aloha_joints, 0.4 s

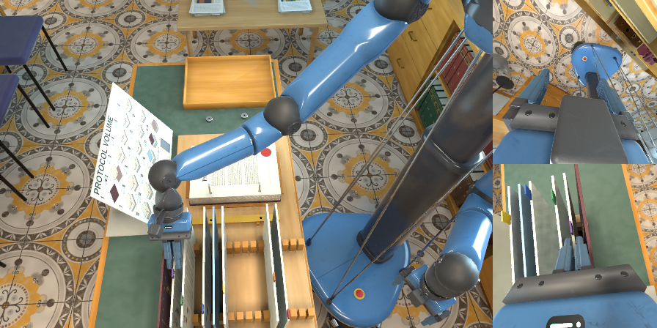R joints -2 47 46 34 -76 114, 749 -67 222, 27 56 -79, 90 -43 0, 9. L joints 19 -22 137 0 -115 -19, 270 281 167, 0 0 -100, 0 -100 0, 94. Torso joints 825. Base. Camera 743 282 1105, -27 -49 -83, -88 48 1
[0.335, -0.389, 2.397, 0.001, -2.007, -0.334, 1.00, -0.040, 0.821, 0.802, 0.600, -1.321, 1.989, 0.10, 0.825, 0.000, 0.000, 0.000]

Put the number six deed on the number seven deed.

[0.334, -0.389, 2.397, 0.001, -2.007, -0.333, 1.00, -0.041, 0.828, 0.789, 0.594, -1.322, 1.991, 0.00, 0.825, 0.000, 0.000, 0.000]
